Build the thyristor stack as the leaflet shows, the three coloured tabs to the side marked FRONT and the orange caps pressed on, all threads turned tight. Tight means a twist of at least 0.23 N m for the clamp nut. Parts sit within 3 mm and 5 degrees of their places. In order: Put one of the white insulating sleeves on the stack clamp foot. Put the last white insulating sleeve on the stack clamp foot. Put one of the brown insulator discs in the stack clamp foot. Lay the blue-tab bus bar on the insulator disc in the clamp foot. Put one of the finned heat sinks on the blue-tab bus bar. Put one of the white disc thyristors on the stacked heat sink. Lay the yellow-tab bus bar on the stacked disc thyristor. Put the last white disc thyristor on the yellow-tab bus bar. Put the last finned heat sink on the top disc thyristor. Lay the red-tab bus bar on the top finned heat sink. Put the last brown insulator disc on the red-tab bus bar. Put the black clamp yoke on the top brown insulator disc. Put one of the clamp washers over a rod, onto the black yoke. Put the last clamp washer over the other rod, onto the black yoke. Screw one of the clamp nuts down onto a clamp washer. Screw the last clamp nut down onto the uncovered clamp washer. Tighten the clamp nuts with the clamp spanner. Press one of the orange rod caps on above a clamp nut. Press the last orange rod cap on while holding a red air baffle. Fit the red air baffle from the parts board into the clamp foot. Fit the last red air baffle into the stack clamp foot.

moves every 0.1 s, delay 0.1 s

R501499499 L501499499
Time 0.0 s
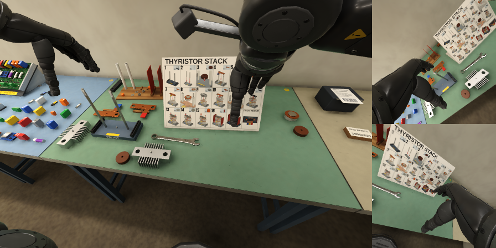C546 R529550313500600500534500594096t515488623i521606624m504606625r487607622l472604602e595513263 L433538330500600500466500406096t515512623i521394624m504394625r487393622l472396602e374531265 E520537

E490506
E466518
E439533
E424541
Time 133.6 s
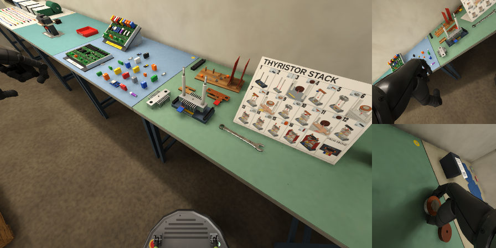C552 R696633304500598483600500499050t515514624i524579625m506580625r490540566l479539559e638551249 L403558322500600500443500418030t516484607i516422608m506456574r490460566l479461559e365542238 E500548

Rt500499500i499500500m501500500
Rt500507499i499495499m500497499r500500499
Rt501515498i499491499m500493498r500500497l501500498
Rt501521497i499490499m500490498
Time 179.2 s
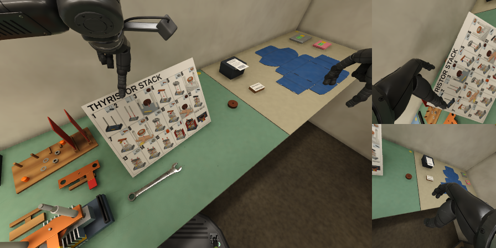C552 R603559322500600500500500600069t515504624i524589625m507589625r490540566l478539559e640544236 L461555331477597499518503402096t515512623i523399626m506394626r490460566l478461560e401511287 E500548

B510498487
hold
hold
hold
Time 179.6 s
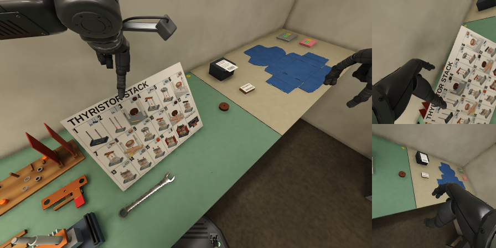C552 R603558321500600500500500600069t515504624i524589625m507589625r490540566l478539559e639544236 L461555331477597499518503402096t515512623i523399626m506394626r490460566l478461560e399512284 E500548

hold
hold
hold
hold
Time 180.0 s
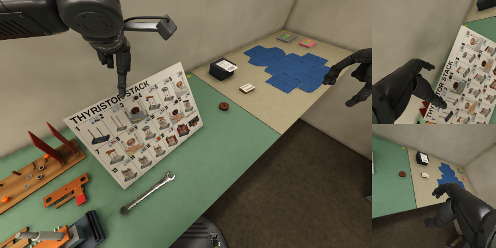C552 R603559322500600500500500600069t515504624i524589625m507589625r490540566l478539559e640544237 L461555331477597499518503402096t515512623i523399626m506394626r490460566l478461560e400512285 E500548

hold
L493502508500504500500t500499501i500498500m500501500
L486505519500509500500t500493502i500504500m500507500
L477510532499514499500t500489501i500509499m500511499
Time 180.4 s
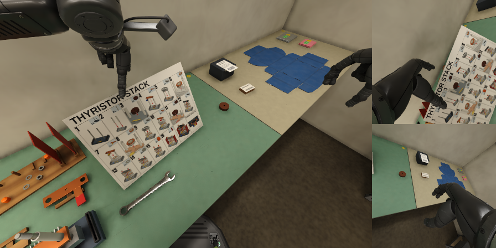C552 R603558322500600500501500600069t515504624i524589625m507589625r490540566l478539559e639545238 L460556333477597500515503401096t515511623i523398626m506395626r490460566l478461560e398514285 E500548

L471512540499518499500t500492501i500509500m500511500
L468514546499520499500i500502499m500505500
L467514549500522499500t500496500i500501500m500505500e481524492
L467514549500522498500t500496500m500503500e486520494
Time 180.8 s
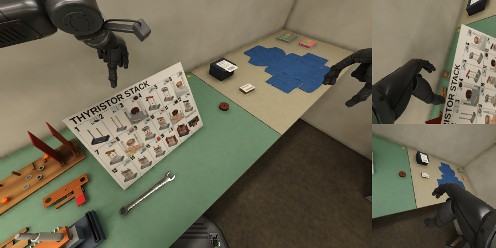C552 R603558322500600500500500600069t515504624i524589625m507589625r490540566l478539559e640545237 L450561349478598503492501400081t515502625i523407625m506406625r490460566l478461560e390523282 E500548

L467515549500522498500t500498500i500502500m500501500
L468518547499522499500t500489501i500507501m500505500r500500498l501500498
L469522545499522499500t500498500i500501500m500501500r500500501l501500500
L472530541500522499500t500491500i500504500m500505499r500500499l500500499
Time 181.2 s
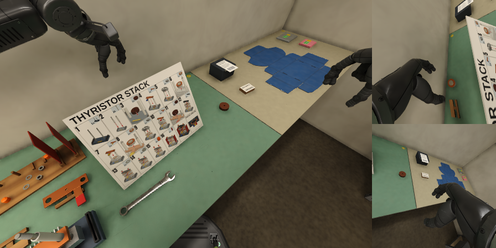C552 R603558322500600500501500600069t515504624i524589625m507589625r490540566l478539559e640545237 L440566365481598507467500406074t515498625i523409626m506408625r490460565l479461559e387529282 E500548

L476539535500521498500t500504499i500497499m500498500r500500501l500500501
L484550523500518499500
L491557512500515499500e502528507
L495561506500512500500e501526503
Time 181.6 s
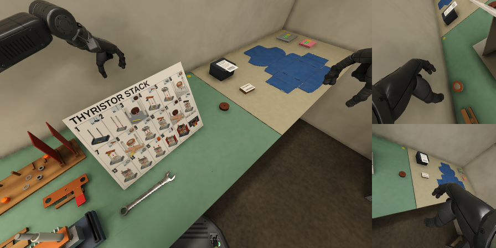C552 R603558322500600500501500600069t515504624i524589625m507589625r490540566l478539559e640544237 L430583379485598510441499419072t515496624i523409625m506409625r490460566l479461559e389541286 E500548

L495560506500510499500e504527505
L494558508500508499500e508528509
L493555511500506499500
L494547509501504500500
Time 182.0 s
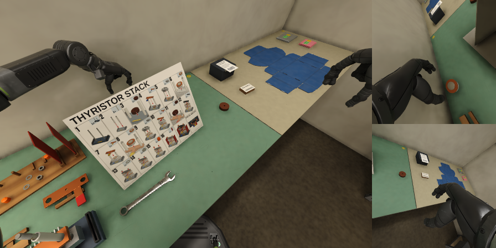C552 R603558322500600500500500600069t515504624i524589625m507589625r490540566l478539559e640545237 L429604382487599511432499427074t515497624i523409625m506409625r490460566l479461559e390549288 E500548

L496536506
L498524502
L499516500
L500508499
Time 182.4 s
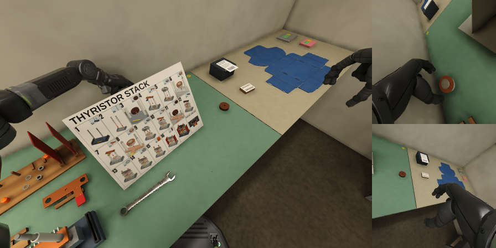C552 R603558322500600500500500600069t515504624i524589625m507589625r490540566l478539559e640544237 L427620385488598512429500429074t515497624i523409625m506409625r490460566l479461559e394558290 E500548

L500503499500501500500
hold
hold
hold
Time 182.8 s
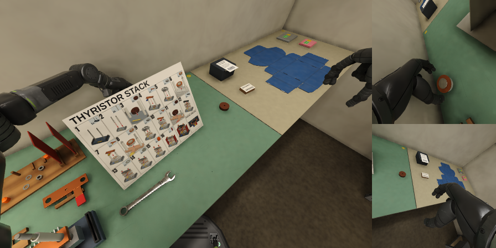C552 R603558322500600500501500600069t515504624i524589625m507589625r490540566l478539559e640544237 L427621385488598512429500430074t515497624i523409625m506409625r490460566l479461559e394559290 E500548

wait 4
L500497499
hold
hold
hold
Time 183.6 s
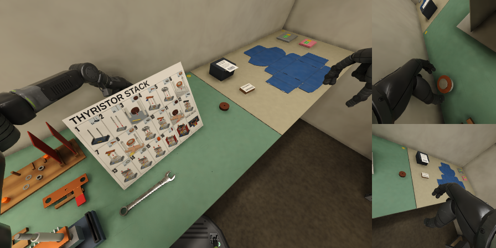C552 R603558322500600500500500600069t515504624i524589625m507589625r490540566l478539559e640544237 L427621385488598512429500430074t515497624i523409625m506409625r490460566l479461559e394558290 E500548

L499509498
L499518498500499500500
L499524497
L499521498
L499517499
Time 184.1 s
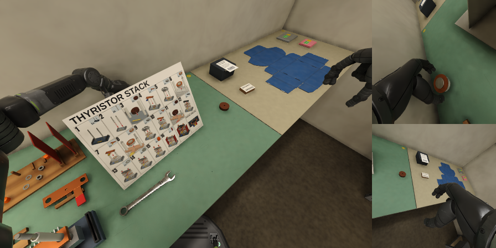C552 R603558322500600500500500600069t515504624i524589625m507589625r490540566l478539559e640544237 L427628384487598512429500429074t515497624i523409625m506409625r490460566l479461559e395562290 E500548

L499513499
hold
hold
hold
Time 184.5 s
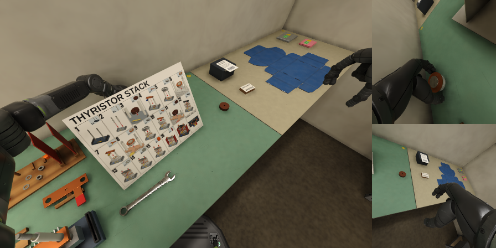C552 R603558322500600500501500600069t515504624i524589625m507589625r490540566l478539559e640544237 L427632384487598512429500429074t515497624i523409625m506409625r490460566l479461559e396564291 E500548

Lt500494500i500506500m500505500
hold
Lt500494500i500507500m500505500
Lt500495500i500506500m500505500
Lt500495500i500506500m500505500
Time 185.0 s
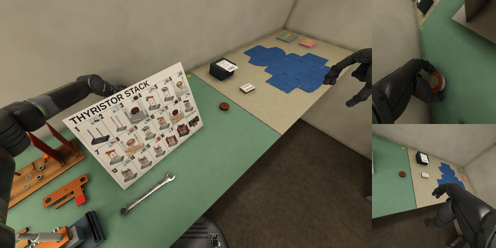C552 R603558322500600500501500600069t515504624i524589625m507589625r490540566l478539559e640544237 L427632384487598512429500429062t515492624i523416625m506414625r490460566l479461559e396564291 E500548

Lt500495500i500505500m500505500
Lt500496500i500505500m500505500
Lt500496500i500505500m500505500
Lt500501500i500501500m500505500
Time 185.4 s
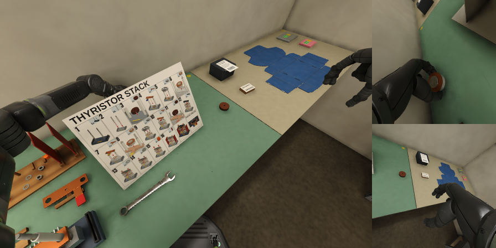C552 R603558322500600500501500600069t515504624i524589625m507589625r490540566l478539559e640544237 L427632384487598512429500429052t515487624i523421625m506419625r490460566l479461559e396564291 E500548

Li500499500m500505500
Lt500499500i500501500m500501500
Lt500489499i500504500m500503499r500500499l500500499
Lt501481498i500508499m500506498r500500497l500500497
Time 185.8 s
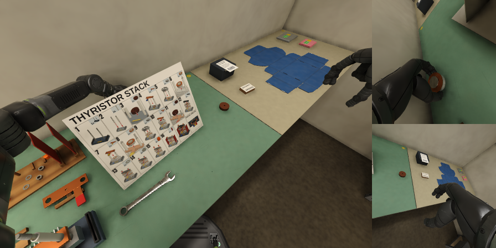C552 R603558322500600500501500600069t515504624i524589625m507589625r490540566l478539559e640544237 L427632384487598512429500429051t515488624i523421625m506423626r490460566l479461559e396564291 E500548

Lt501478497i499510499m500509498l501500497
Lm500509498r500500497
Lt501480496i499512498m500511497r500500497l501499498
L500495499l500500498
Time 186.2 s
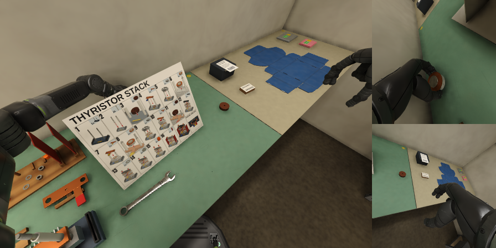C552 R603558322500600500501500600069t515504624i524589625m507589625r490540566l478539559e640544237 L427632384487598512429500429046t515484624i523423625m506423625r490460563l479461557e396564291 E500548

L500488499r500500497l500500498e498491500
L500480498r500500497l500500498e495487499
L502473496e492484497
L502473494r500499498l500499498e492487496
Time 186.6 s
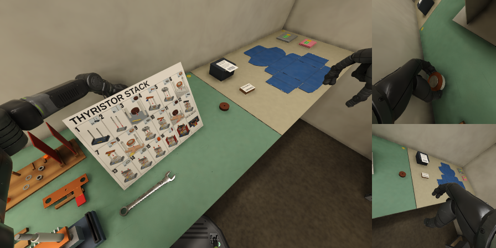C552 R603558322500600500500500600069t515504624i524589625m507589625r490540566l478539559e640545237 L427628384488598512429500429046t515484624i524423625m506424625r490460559l479460554e394561290 E500548

L502477495e494489497
L501486497e497493498
L501494498r500499499l500499498
hold
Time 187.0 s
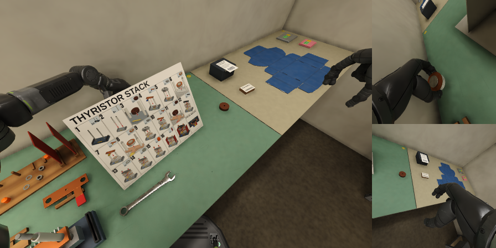C552 R603558322500600500500500600069t515504624i524589625m507589625r490540566l478539559e640545237 L428621383487598512429500429046t515484624i524423625m506424625r490459558l478459552e393558289 E500548

L500497499
Lr499499499
hold
hold
